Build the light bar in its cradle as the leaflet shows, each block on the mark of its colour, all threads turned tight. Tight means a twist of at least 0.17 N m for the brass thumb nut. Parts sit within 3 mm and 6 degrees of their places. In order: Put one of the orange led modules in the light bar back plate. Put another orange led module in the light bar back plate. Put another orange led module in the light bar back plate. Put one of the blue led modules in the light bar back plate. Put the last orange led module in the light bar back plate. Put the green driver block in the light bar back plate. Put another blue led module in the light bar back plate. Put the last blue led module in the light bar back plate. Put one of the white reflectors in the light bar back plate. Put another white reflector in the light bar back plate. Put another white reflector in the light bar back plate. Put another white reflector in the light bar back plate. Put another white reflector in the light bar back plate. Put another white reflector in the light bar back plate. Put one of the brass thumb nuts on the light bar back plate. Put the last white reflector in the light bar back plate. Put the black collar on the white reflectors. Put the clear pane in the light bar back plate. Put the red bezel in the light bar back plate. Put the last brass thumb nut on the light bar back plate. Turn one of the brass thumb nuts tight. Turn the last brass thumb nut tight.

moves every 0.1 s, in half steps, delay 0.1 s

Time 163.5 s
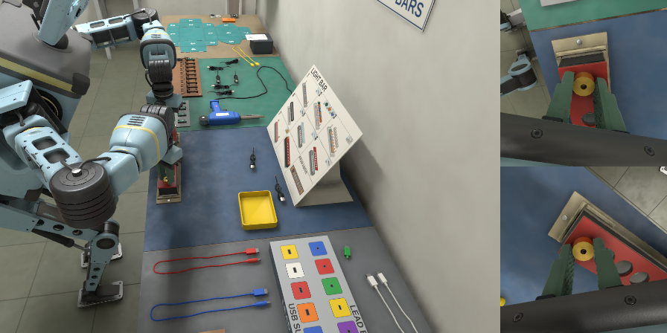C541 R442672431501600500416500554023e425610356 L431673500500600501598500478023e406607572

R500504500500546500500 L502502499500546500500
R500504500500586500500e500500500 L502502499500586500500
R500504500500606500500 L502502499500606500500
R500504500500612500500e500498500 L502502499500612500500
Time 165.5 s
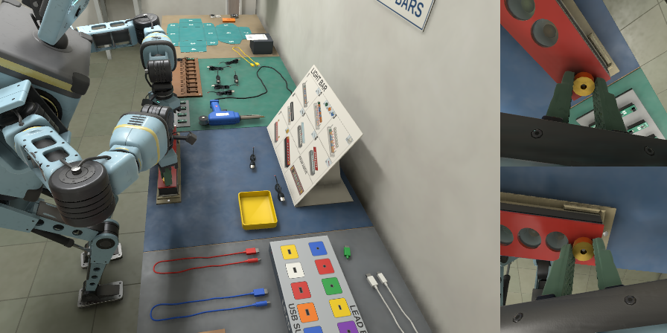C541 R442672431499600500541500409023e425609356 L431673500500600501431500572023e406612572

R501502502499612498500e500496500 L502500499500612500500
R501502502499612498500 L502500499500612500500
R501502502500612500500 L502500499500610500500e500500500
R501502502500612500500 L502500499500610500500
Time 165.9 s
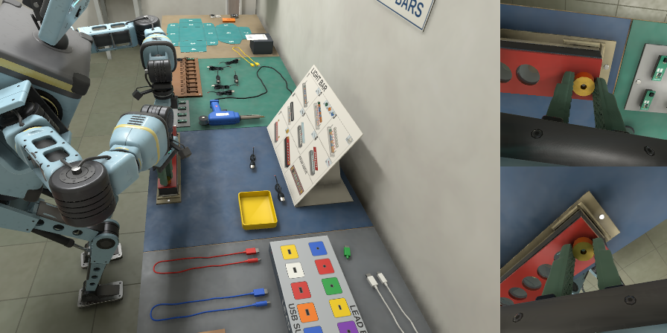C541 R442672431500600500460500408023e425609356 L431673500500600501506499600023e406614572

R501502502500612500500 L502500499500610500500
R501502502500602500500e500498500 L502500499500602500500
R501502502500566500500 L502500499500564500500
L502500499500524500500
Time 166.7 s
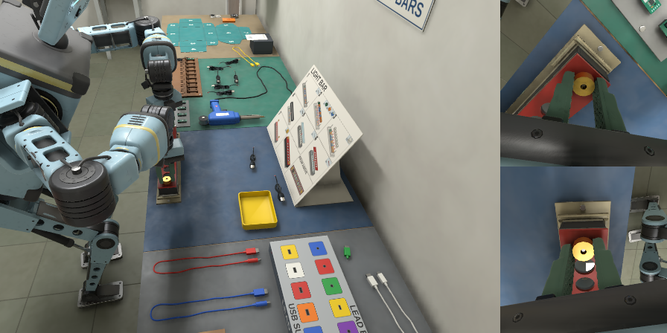C541 R442672431500600500406500465023e425609356 L431673500500600501577500564023e406614572

hold
hold
R500500500500494500500 L500500500500492500500
R500500500500454500500 L500500500500454500500
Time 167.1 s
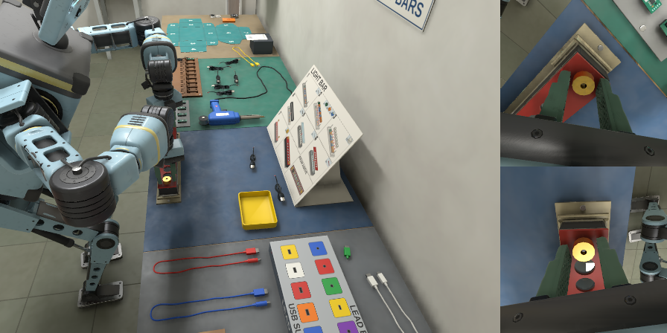C541 R442672431500600500406500465031e425609356 L431673500500600501576500565031e406614572

R500500500500412500500 L500500500500414500500e500492500
R500500500500394500500e500498500 L500500500500394500500
R500500500500392500500 L500500500500390500500
R500500500500390500500 L500500500500390500500
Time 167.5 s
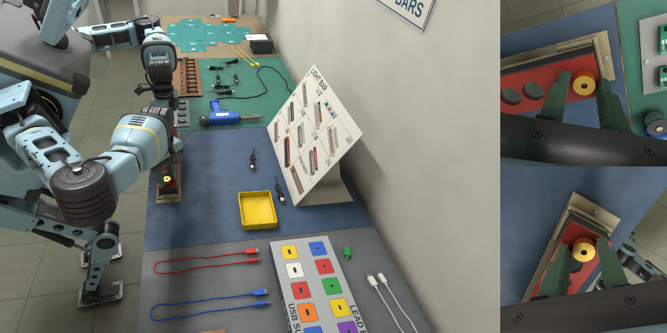C541 R442672431500600500445500416031e425610356 L431673500500600501522499597031e406613572

R500500500500390500500e499500498 L498500501500390500500
R500500500500390500500 L500500500500390500500
R500500500501390502500e499498498 L500500500500390500500
R500500500501390502500 L500500500500390500500
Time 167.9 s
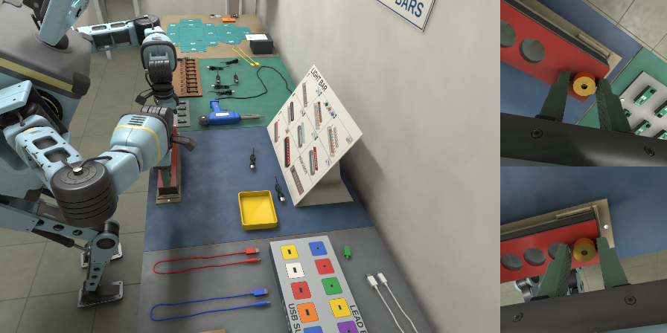C541 R442672431500600500534500406031e425610356 L431673500500600501435500576031e406613572

R500500500502390499500 L500500500500390500500
R500500500500390500500e500498500 L500502500500390500500e500494500
R500500500500390500500 L500500500500390500500
R500500500500390500500 L500498500500390500500
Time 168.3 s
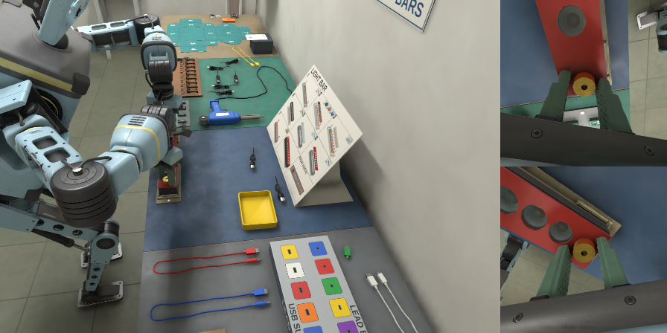C541 R443672431500600500588500452031e425610356 L431673500500600501401500515031e406612572

R500500500500390500500e499498498 L500498500500390500500
R500500500501390502500 L500500500500390500500
R500500500501390502500 L500500500500390500500
R500500500500390500500e500500500 L500502500500390500500e500492497
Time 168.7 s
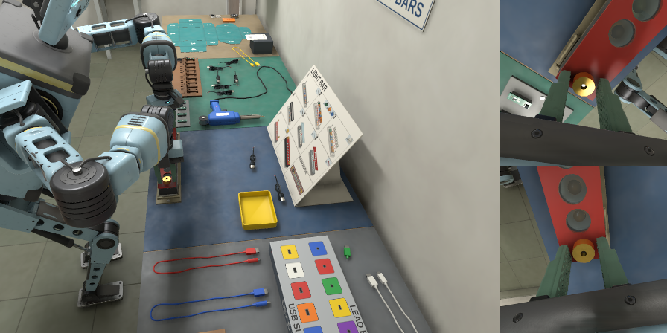C541 R442672431500600500595500532031e425610356 L431673500500600500422500437031e406611572

R500500500500390500500 L500500500500390500500
R500500500500390500500 L500500500500390500500
R500500500500390500500e499498498 L500500500500390500500
R500500500500390500500 L500500500501390502500
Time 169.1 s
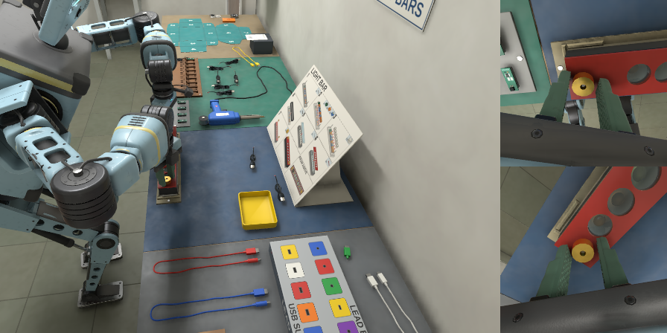C541 R442672431500600500541500591031e425611356 L431673500500600500493500400031e406610572

R500500500500390500500 L500500500500390500500
R500502500501390502500e500500500 L500500500502390499500e500488497
R500500500501390502500 L500500500502390499500
R500498500500390500500 L500500500500390500500
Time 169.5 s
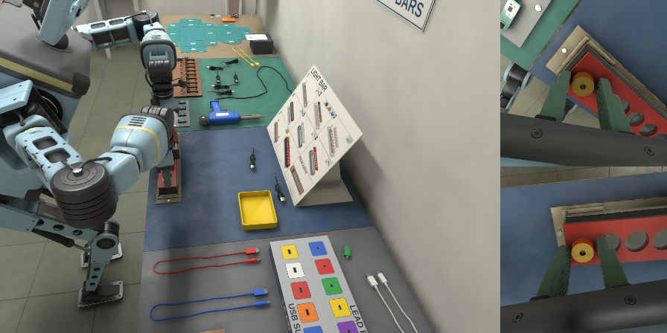C541 R443672431500600501461499592031e425610356 L431673500500600501568500427031e406609572

R500500500500398500482e499498498 L500500500500398500482
R500500500500436500500 L500500500500436500500
R500500500
R500500500500496500500
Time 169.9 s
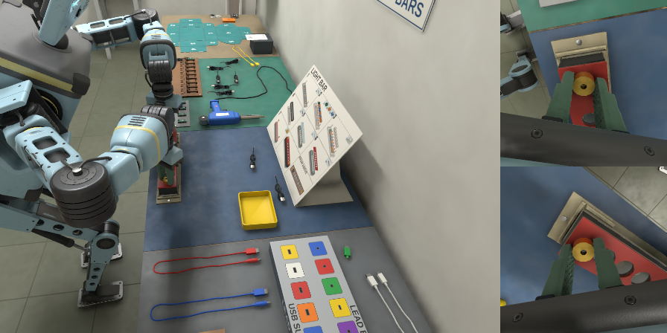C541 R442672431500600500416500555023e425610356 L431673500500600501598500478023e406607572

R500500500500508500500 L502500499500508500500
R500500500500546500500 L502500499500546500500
R500500500500586500500 L502500499498586501500e500500500
R500500500500606500500 L502500499498606501500
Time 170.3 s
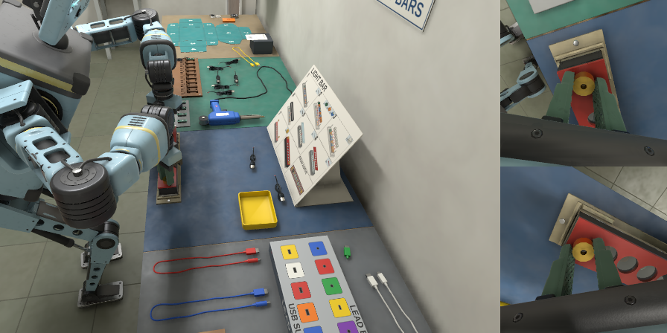C541 R442672431500600500438500579023e425611356 L431673500500600501585501448023e406608572

R500500500500610500500e500496503 L502500499500612500500
R500500500500610500500 L502500499500612500500
R500500500499610498500 L502500499500612500500
R500500500500610500500e501498504 L502500499500612500500
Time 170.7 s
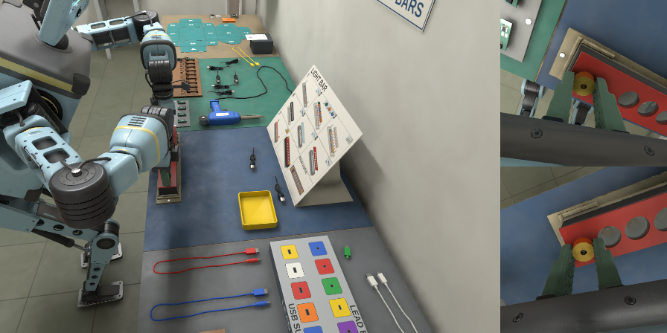C541 R443672431500600501505499600023e425610355 L431673500500600501530501405023e406609572

R501500502500610500500 L502500499498612501500
R501500502500610500500 L502500499498612501500e500502500
R500500503500610500500 L502500499499612498500
R500500503500610500500 L502500499499612498500
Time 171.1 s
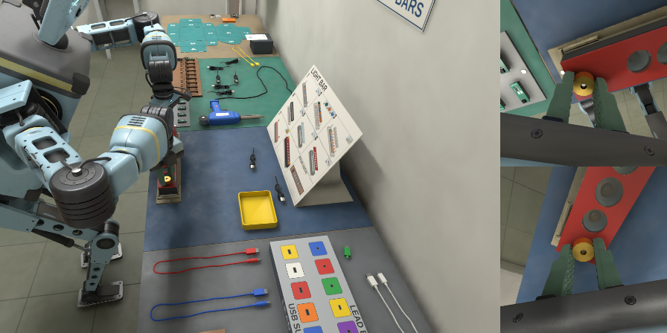C541 R443672431500600500577500564023e425610356 L431673500500600501451501413023e406610572

R501500502500610500500e501496504 L502500499498612501500
R501500502500610500500 L502500499498612501500
R501500502500610500500 L500500497498612501500e500500500
R501500502500610500500 L500500497498612501500
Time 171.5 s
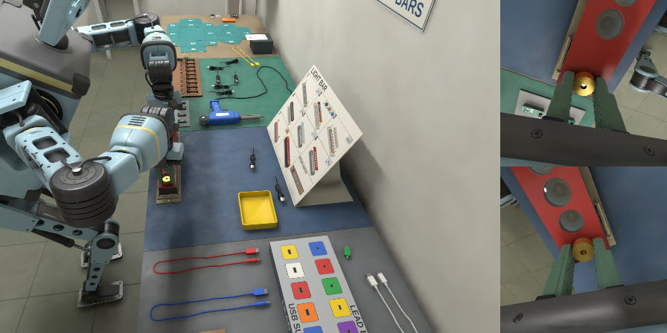C541 R442672431500600500599500487023e425610356 L431673500500600501403500477023e406612572

R501500502500610500500 L500500497498612501500
R501500502500612497500e499500498 L500500497498612501500
R501500502499610498500 L500500497498612501500
R501500502500610500500e500498500 L502500499500612500500
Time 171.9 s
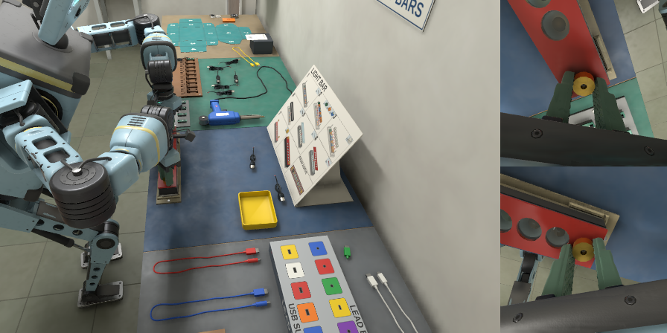C541 R442672431500600500558500418023e425610356 L431673500500600501417499556023e406612572

R501500502500610500500 L502500499500612500500
R501500502499610498500e501496502 L502500499498610501500e500500500
R501500502499610498500 L502500499498610501500
R501500502500610500500 L502500499500610500500
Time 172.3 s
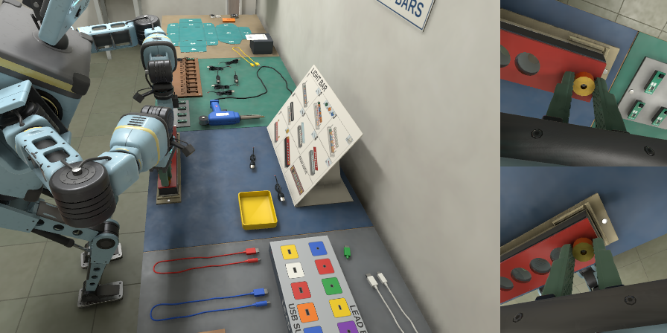C541 R442672431500600500479500402023e425610356 L431673500499600501485499599023e406613572

R501500502500610500500e500496500 L502500499500612500500
R501500502500610500500 L502500499500612500500
R501500502500604500500 L502500499500604500500
R501500502500566500500 L502500499498564501500
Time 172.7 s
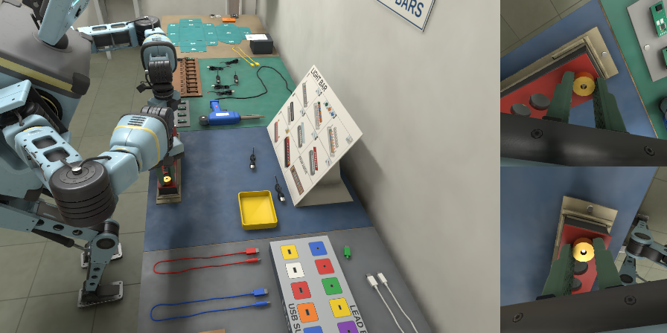C541 R442672431500600500414500448023e425610356 L431673500500600501562499578023e406614572

L502500499497524500500
hold
hold
R500500500500500500510 L502500499500500500510
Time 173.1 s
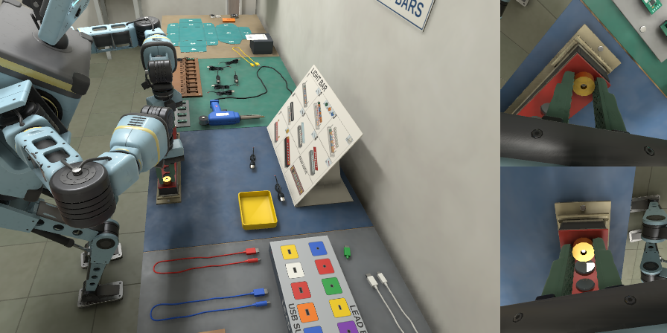C541 R442672431500600500406500466023e425610356 L431674500500600501576500565023e406615572

R500500500500500500508 L502500499500500500508
L500500500
hold
R500500500500492500500 L500500500500492500500
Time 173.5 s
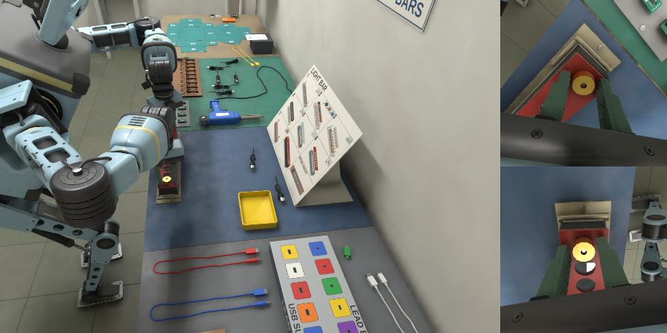C541 R442672431500600500406500466031e425610356 L431673500500600501576500565031e406615572

R500500500500454500500e501494502 L500500500500454500500e500492500
R502500499500412500500 L500500500500414500500
R500500500500394500500 L500500500500394500500
R500500500500390500500e500500500 L498500501500390500500
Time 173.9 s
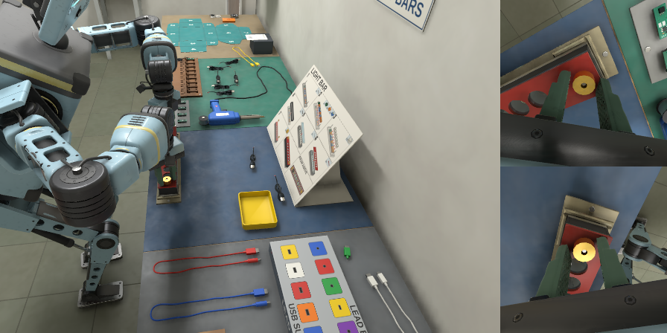C541 R443672431500600500429500429031e425609356 L431673500500600501542500591031e406614572

R500500500500390500500 L500500500500390500500
R500500500500390500500 L500500500500390500500
R500500500500390500500e500498500 L500500500500390500500e500494500
R500500500500390500500 L500500500500390500500
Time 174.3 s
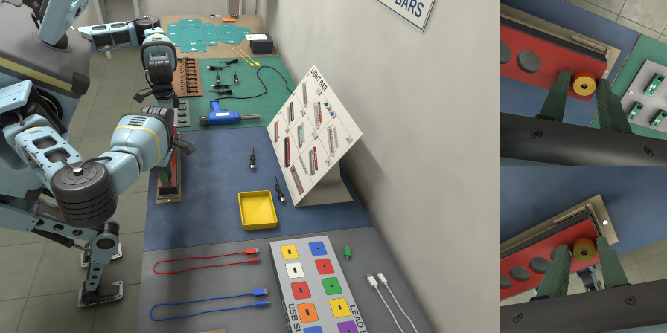C541 R442672431500600500504500400031e425610356 L431673500500600500462500592031e406614572

R500500500500390500500 L500500500500390500500
R500500500501390502500e498500497 L500500500500390500500
R500500500501390502500 L500500500500390500500
R500500500500390500500 L500500500500390500500e500492497
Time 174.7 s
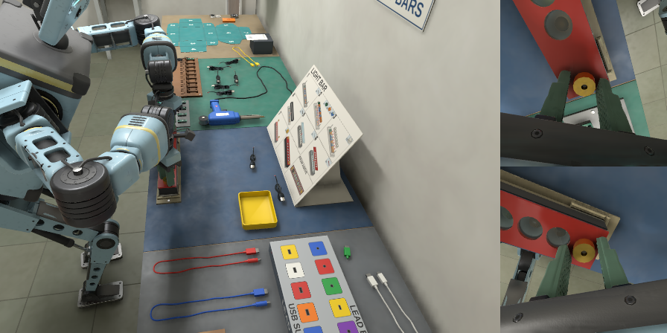C541 R443672431500600500576500435031e425610356 L431673500500600501406500535031e406613572

R500500500500390500500 L500500500500390500500
R500500500500390500500e499498498 L500500500500390500500
R500500500500390500500 L500500500500390500500
R500500500500390500500 L500500500500390500500
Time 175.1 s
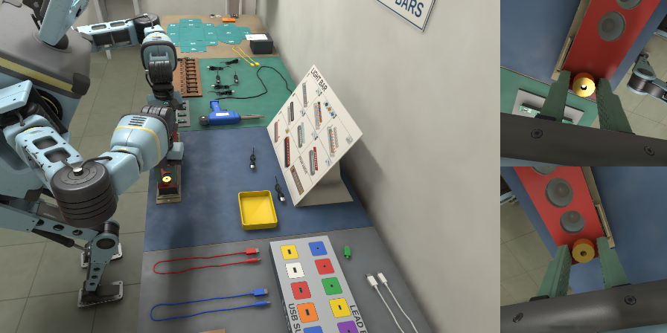C541 R443672431500600500598500522031e425610356 L431673500500600500416500446031e406612572

R500500500501390502500e499498498 L500500500500390500500e500492497
R500500500501390502500 L500500500500390500500
R500500500500390500500 L500500500502390499500
R500500500500390500500e500502500 L500500500500390500500
